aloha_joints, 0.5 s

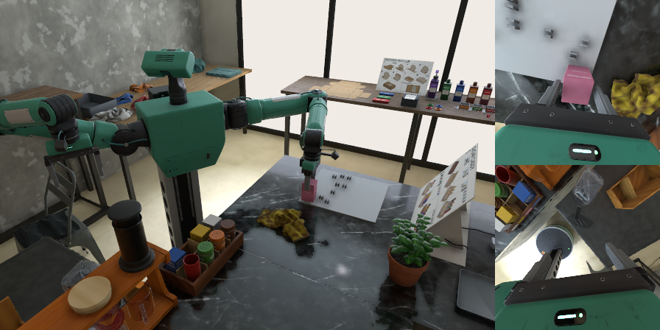R joints 6 114 22 116 -56 102 -147, 384 -428 356, 0 0 -100, 0 -100 0, 110. L joints 99 81 -102 124 -90 86 -102, 437 402 86, 0 0 -100, 57 -82 0, 66. Torso joints 668. Base. Camera 1383 -400 863, -77 41 -49, 49 87 -3
[1.734, 1.410, -1.788, 2.171, -1.578, 1.509, -1.781, 0.60, 0.101, 1.988, 0.376, 2.031, -0.972, 1.776, -2.558, 1.00, 0.668, 0.000, 0.000, 0.000]

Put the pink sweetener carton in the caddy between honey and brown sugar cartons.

[1.744, 1.410, -1.777, 2.171, -1.564, 1.526, -1.780, 0.45, 0.101, 1.988, 0.375, 2.032, -0.973, 1.776, -2.558, 1.00, 0.669, 0.000, 0.000, 0.000]
